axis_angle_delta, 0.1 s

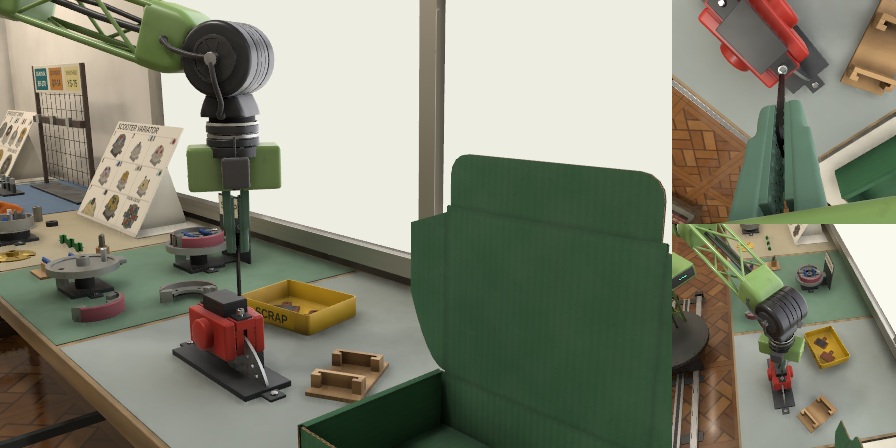R 1033 -98 171, -1 1 -100, 94 33 -1, 4. Base. Camera 1285 -922 395, -15 97 -21, 99 15 -2

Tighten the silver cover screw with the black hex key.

position: 0.2 0.1 0.0; rotation: 0.00 0.00 1.00 20.0; gripper: 0.0
base: 0.0 0.0 0.0
